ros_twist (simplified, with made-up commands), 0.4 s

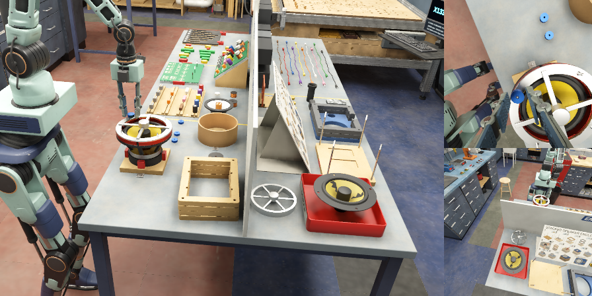R 337 62 171, 0 0 -100, 100 -6 0, 34. Base. Camera 757 -1196 831, -6 85 -53, 99 10 4

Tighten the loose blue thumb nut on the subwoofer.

twist: {linear: {x: -0.003, y: -0.001, z: -0.002}, angular: {x: 0.00, y: 0.00, z: 2.22}}
gripper: {position: 0.034}
cmd_vel: {linear: {x: 0.000, y: 0.000}, angular: {z: 0.000}}
